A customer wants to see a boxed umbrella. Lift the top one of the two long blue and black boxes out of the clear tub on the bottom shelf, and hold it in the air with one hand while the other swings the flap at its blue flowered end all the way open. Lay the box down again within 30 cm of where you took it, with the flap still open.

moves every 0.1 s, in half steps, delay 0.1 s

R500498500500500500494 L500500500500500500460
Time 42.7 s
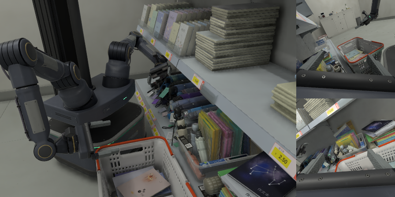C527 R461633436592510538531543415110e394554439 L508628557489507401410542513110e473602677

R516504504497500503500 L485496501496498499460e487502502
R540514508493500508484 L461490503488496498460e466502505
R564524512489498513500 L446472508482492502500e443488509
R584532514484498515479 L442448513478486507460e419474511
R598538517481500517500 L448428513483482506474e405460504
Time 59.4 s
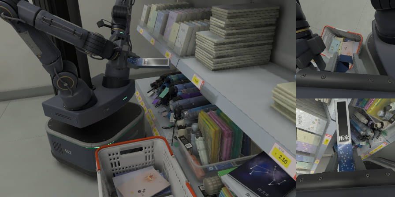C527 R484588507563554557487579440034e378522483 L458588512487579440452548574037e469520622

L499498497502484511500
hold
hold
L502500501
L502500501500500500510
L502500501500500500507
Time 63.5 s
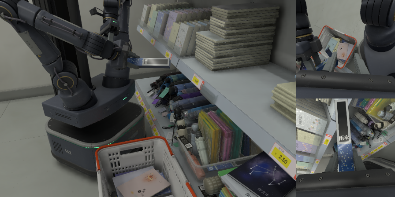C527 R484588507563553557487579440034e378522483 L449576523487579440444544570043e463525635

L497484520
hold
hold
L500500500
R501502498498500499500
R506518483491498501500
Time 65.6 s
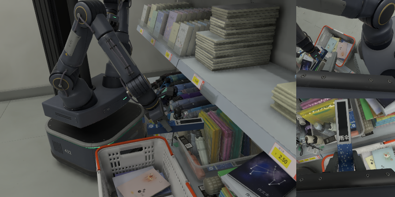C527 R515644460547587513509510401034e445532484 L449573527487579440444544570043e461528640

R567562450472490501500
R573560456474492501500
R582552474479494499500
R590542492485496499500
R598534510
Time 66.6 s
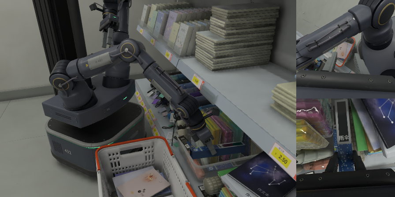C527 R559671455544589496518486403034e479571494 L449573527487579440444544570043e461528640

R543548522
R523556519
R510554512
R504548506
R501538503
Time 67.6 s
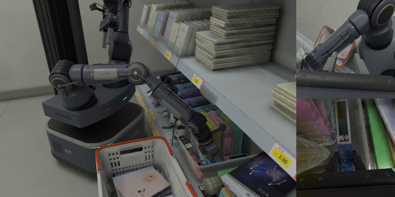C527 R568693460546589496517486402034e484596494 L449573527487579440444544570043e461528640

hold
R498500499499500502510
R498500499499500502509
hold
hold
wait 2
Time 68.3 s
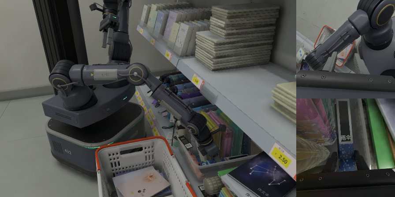C527 R568693461545589496517487402043e484596494 L449573527487579440444544570043e461528640

R497496501
R491482501
R482464502
R478450503500500500503
R475446499500500500507
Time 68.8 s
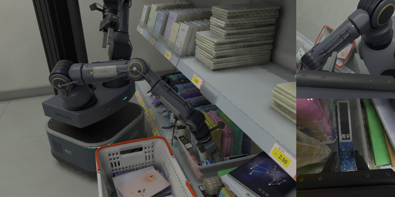C527 R565688461545589495517486402043e484591495 L449573527487579440444544570043e461528640

R470434495
R461426490500500500509e481420506
R448428485
R435438479
R430446475
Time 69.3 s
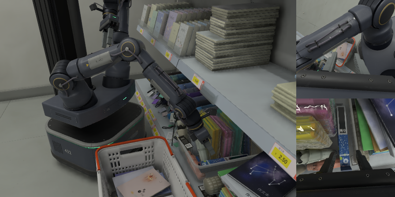C527 R554671458546589495517486402052e479570495 L449573527487579440444544570043e461528640

R430452475500500500503
R442462479
R454472485
R474486490
R491494497
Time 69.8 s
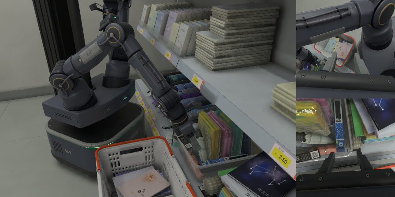C527 R539660453546589495517486402055e469553489 L449573527487579440444544570043e461528640

hold
hold
hold
hold
hold
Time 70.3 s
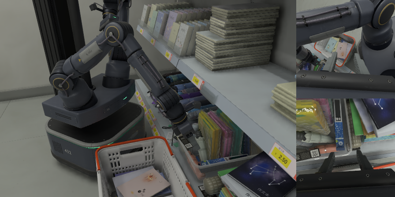C527 R539660453546589495517486402055e468552489 L449573527487579440444544570043e461528640

hold
hold
hold
hold
hold
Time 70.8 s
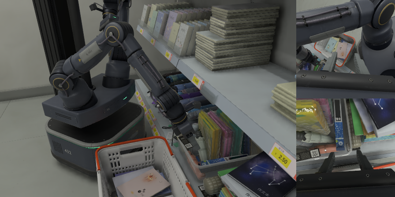C527 R539660453546589495517486402055e468552489 L449573527487579440444544570043e461528640

done
